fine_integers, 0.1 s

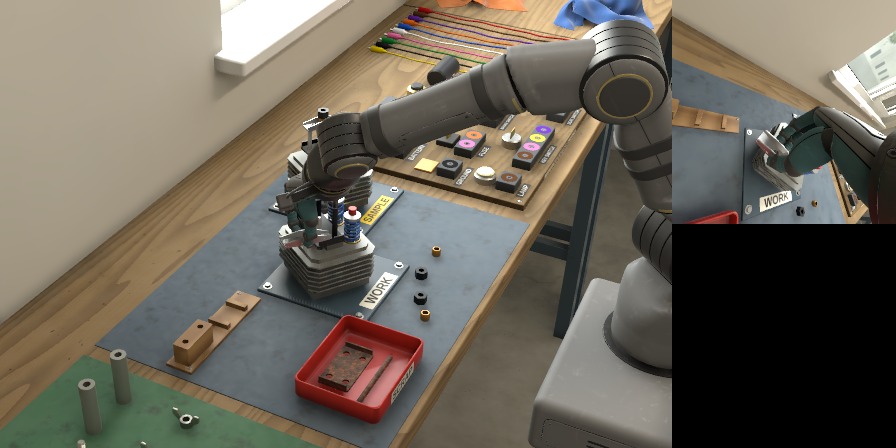R 527 105 139, -1 -2 -100, 78 -63 0, 15, tips 13 24 104, 18 52 105, 3 52 105. Base. Camera 9 1082 887, 36 -75 -55, -90 -44 2
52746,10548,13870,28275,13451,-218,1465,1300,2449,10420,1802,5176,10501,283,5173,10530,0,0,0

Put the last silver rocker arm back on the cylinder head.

52336,5693,17042,27886,14020,-490,19,1459,3956,9938,1744,4254,10200,321,4588,10310,-3,-10,-3
